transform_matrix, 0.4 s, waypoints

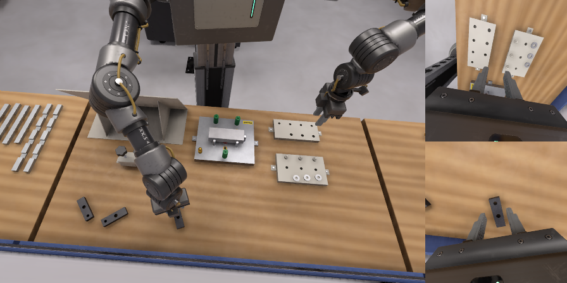R 632 -229 62, -2 1 -100, -21 98 1, 44. L 406 310 219, 0 -1 -100, 98 -19 0, 34. Base. Camera 811 -139 857, -47 8 -88, 11 99 3
right matrix: -0.978 -0.208 -0.016 0.632 -0.208 0.978 0.006 -0.229 0.014 0.009 -1.000 0.062; gripper: 0.044
left matrix: 0.185 0.983 -0.002 0.406 0.983 -0.185 -0.008 0.310 -0.009 0.000 -1.000 0.219; gripper: 0.034
base: 0.000 0.000 0.000

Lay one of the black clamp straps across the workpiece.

right matrix: -0.978 -0.210 -0.002 0.639 -0.210 0.978 -0.002 -0.226 0.002 -0.001 -1.000 0.041
left matrix: 0.184 0.983 0.001 0.429 0.983 -0.184 -0.002 0.359 -0.002 0.001 -1.000 0.228
